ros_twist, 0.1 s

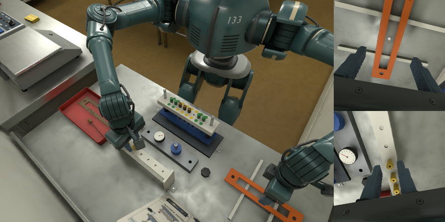R 558 -93 156, -1 0 -100, 98 -18 -1, 27. L 479 340 102, 1 -2 -100, 98 -19 1, 79. Base. Camera 741 172 730, -49 -32 -81, -47 88 -6

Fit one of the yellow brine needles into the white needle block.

right_twist: {linear: {x: 0.005, y: 0.000, z: -0.075}, angular: {x: 0.00, y: 0.00, z: 0.00}}
right_gripper: {position: 0.027}
left_twist: {linear: {x: 0.000, y: 0.000, z: 0.000}, angular: {x: 0.00, y: 0.00, z: 0.00}}
left_gripper: {position: 0.079}
cmd_vel: {linear: {x: 0.000, y: 0.000}, angular: {z: 0.00}}
